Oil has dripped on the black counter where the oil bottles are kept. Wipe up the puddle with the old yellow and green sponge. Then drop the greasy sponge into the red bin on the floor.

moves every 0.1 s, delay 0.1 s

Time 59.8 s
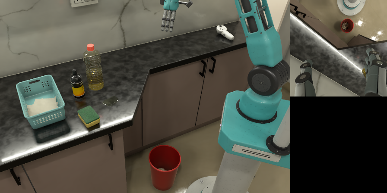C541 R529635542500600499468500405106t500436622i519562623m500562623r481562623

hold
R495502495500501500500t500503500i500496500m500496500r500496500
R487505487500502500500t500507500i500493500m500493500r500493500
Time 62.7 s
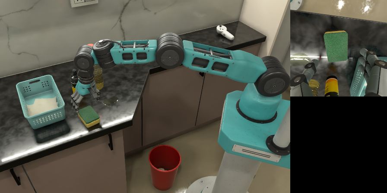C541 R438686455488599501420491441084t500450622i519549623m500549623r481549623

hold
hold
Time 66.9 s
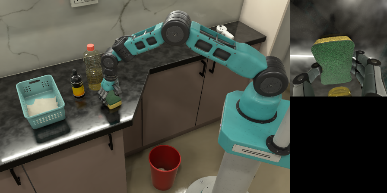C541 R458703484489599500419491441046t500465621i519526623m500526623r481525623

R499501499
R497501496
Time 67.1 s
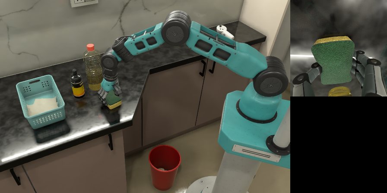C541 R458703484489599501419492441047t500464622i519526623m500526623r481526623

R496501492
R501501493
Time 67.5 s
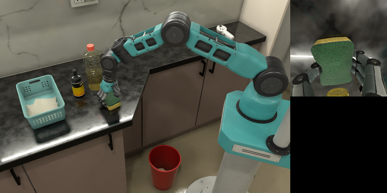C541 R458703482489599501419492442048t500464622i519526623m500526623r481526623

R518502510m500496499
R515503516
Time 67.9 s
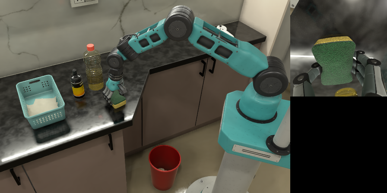C541 R464703486489599501419491441047t500465622i519527624m500526623r481527624

R489501509i500497499m500497500r500497499
R481501501t500503500
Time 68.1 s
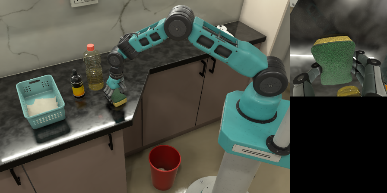C541 R463703489489599500419492441047t500465622i519526624m500526623r481526624

R478500494
R478500488
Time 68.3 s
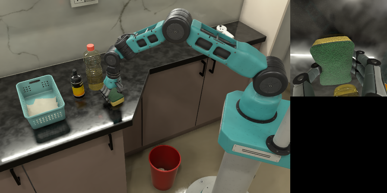C541 R458703488489599501419492441048t500464622i519526623m500526623r481526623

R480500485t500506500r500497500
R484500482t500508500i500497500m500496500
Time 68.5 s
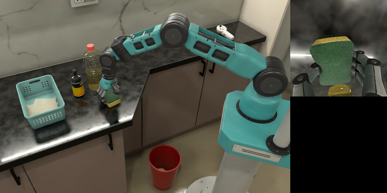C541 R454703485489599501419492441048t500463622i519526623m500526623r481526623

R488500480m500496499r500496499
R497500483t500508499
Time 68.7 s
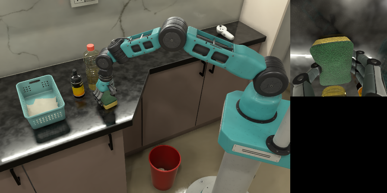C541 R452703481489599501419492442046t500464622i519526623m500525624r481525623

R506501488t500506499r500497499
R516501497m500498500r500498500
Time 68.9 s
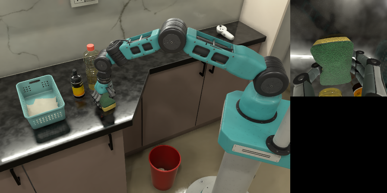C541 R453703479489599501419492442045t500465622i519526623m500525623r481525623

R521502503t500504500i500498500
R522502510499500500500t500503500r500498500
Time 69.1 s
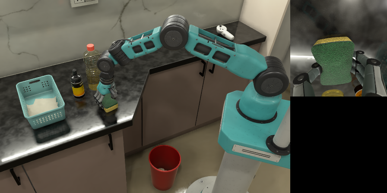C541 R456703479489599501419492441046t500465621i519526623m500526623r481525623

R520503514
R518503518
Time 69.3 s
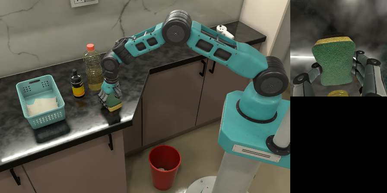C541 R461703482489599500419491442046t500465622i519526624m500526624r481526623

R514503519t500503500r500498500
R506502519i500498500
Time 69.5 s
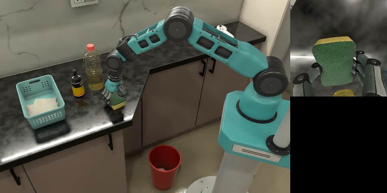C541 R463703484489599500419491441046t500465622i519526624m500526624r481526623

R499502515m500497500
R497502509
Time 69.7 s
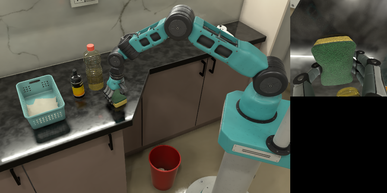C541 R464703488489599500419491441047t500465622i519527624m500526624r481527623

R498502504t500503500i500498499
Rm500497499
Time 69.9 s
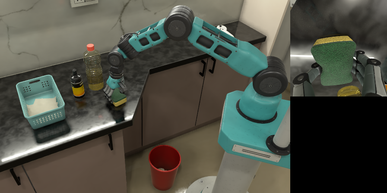C541 R464704489489599500419491441047t500465622i519527624m500527624r481527623

hold
R500498500
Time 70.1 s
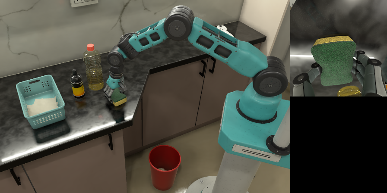C541 R464704489489599500419491441047t500465622i519527623m500527623r481527623

R503489501t500504500i500497500
R506478503t500505500i500496500m500496500r500496500
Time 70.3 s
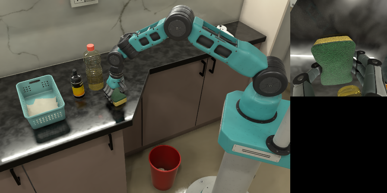C541 R464702489489599500419491442048t500464622i519527623m500527623r481527624

R515468506t500507499r500495499
R526463507t500508499i500495499m500495499
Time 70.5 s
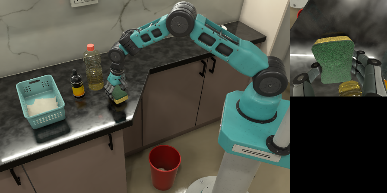C541 R466698490489599500419491442048t500464622i519527623m500527623r481526624

R539472510500500499500
R549485512500500498500t500506500i500497499m500496499r500497499
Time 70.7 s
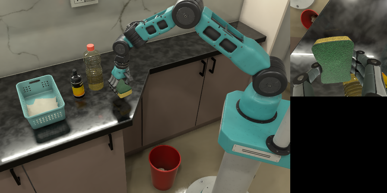C541 R475689492489599500419491442046t500465621i519526623m500526623r481525623

R554494514500500498500t500504500m500497500
R556498514500500498500i500498500r500498500
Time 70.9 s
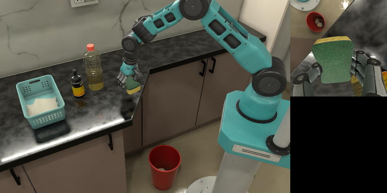C541 R483688494490600500419492442046t500465622i519526623m500526623r481525623

R555500514500500498500t500504500m500498500
R556501515500500497500t500504500i500498500
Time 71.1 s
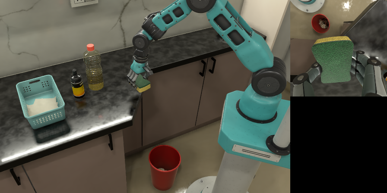C541 R498688498491600500419493441047t500464622i519526623m500526624r481526623

R555506514
R554513514500500497500
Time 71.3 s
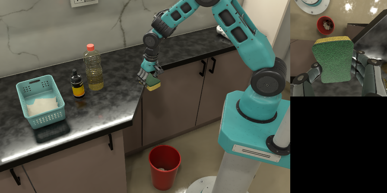C541 R509689501493600500419494441048t500464622i519527623m500526624r481526624

R548524512
R540536511500500498500t500506499m500497499
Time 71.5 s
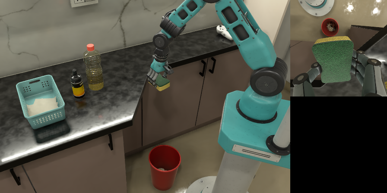C541 R520693503495600500419495441048t500464622i519527623m500526624r481526624

R528547507501501497500i500497499m500496499
R516554504
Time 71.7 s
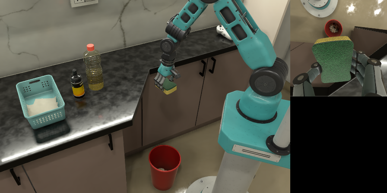C541 R526702505496600500419497442047t500464622i519527623m500526623r481526624

R507558502500500498500
R502558501t500505500i500497500m500497500
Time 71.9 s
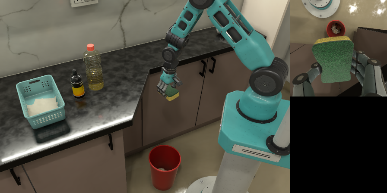C541 R528715506498600500419498442047t500464621i519526623m500526623r481526624

R500558500500500499500t500504500
R500558499500500498500i500498500
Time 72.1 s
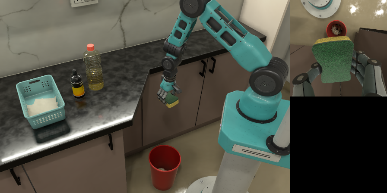C541 R528724506498600500419499442047t500464622i519526623m500526624r481526624

R500558500
R499558500
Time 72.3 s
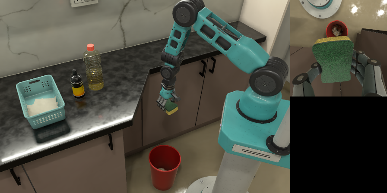C541 R528739506500600500419500442048t500464622i519526623m500526624r481526624

R500557500t500505500
R500558500
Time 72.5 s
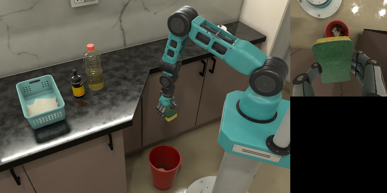C541 R528748506500600500419500442048t500464622i519526623m500526624r481526624

R500557500i500497499
R500558500m500496499
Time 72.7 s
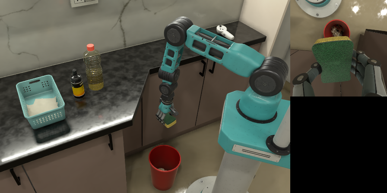C541 R528760506500600500419500442048t500464622i519526623m500526624r481526624

R500557500t500507499r500496499
R500557500
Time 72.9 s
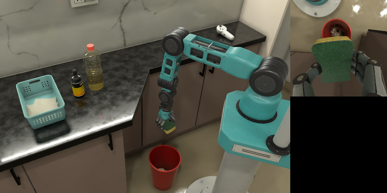C541 R528776506500600500419500442048t500464622i519526623m500526623r481526623

R500557500
R501557500t500506500i500497500
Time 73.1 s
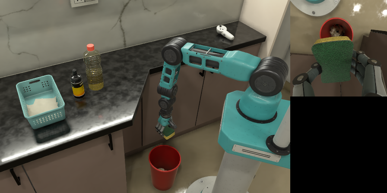C541 R528788506500600500419500442047t500465621i519526623m500526623r481526623

R500556500t500505500r500497500
R500553500t500504500m500497500r500498500
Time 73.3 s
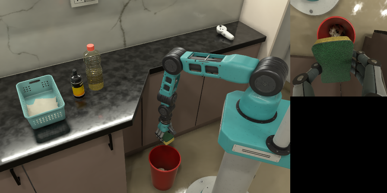C541 R528796506500600500419500442047t500465621i519526623m500526623r481525623

R500543500i500498500
R501529500t500504500m500498500
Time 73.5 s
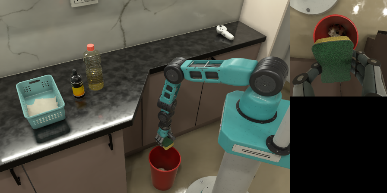C541 R528807506500600500419500442047t500464622i519526623m500526624r481526623

R500516500
hold
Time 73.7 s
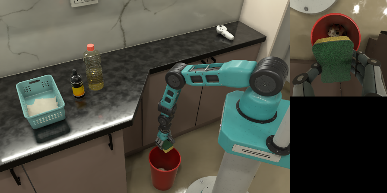C541 R528813506500600500419500442048t500464622i519527624m500526624r481526624

Rm500497499
Rt500505500i500497499
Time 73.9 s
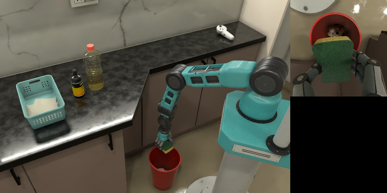C541 R528813506500600500419500442048t500464622i519527624m500526624r481526624

hold
Rt500502500i500502500m500502500r500502500
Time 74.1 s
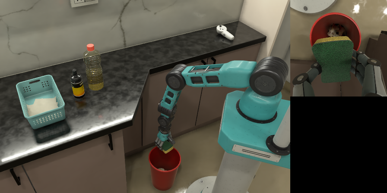C541 R528813506500600500419500442048t500464622i519526623m500526623r481526624

Rt500495500i500512500m500511500r500512500
Rt500491500i500517500m500517500r500517500
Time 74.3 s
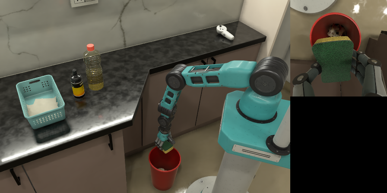C541 R528813506500600500419500442054t500462622i519530624m500530624r481530624

Rt500491500i500516499m500516499r500516499
Rt500493500r500511499
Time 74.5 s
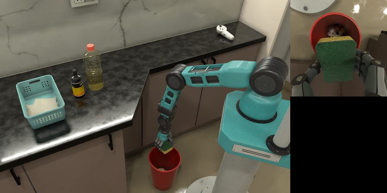C541 R528813506500600500419500442069t500457622i519541624m500541624r481541624

Rt500497499i500504499m500504499r500505499
Rt500499500i500501500m500501500r500501500
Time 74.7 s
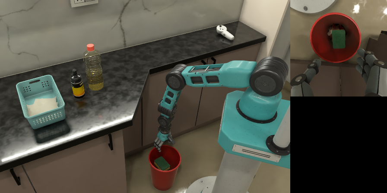C541 R528813506500600500419500442076t500454622i519545623m500545623r481545623

hold
hold
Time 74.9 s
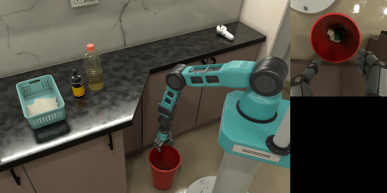C541 R528813506500600500419500442076t500454622i519545623m500545623r481545623

R500498500t500499500
R500489500t500496500i500504500m500504500r500504500
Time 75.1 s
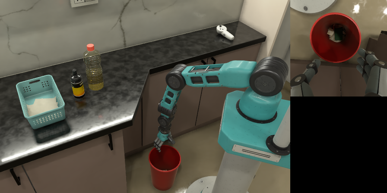C541 R528813506500600500419500442076t500454622i519545623m500545623r481545623

R500476500t500492500i500507500m500507500r500508500
R499462501t500489500i500510500m500510500r500510500
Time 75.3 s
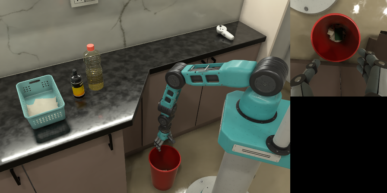C541 R528808506500600500419500442082t500451622i519548623m500548623r481548623

R500453501t500489500i500511500m500511500r500511500
R500449500t500489500i500511500m500512500
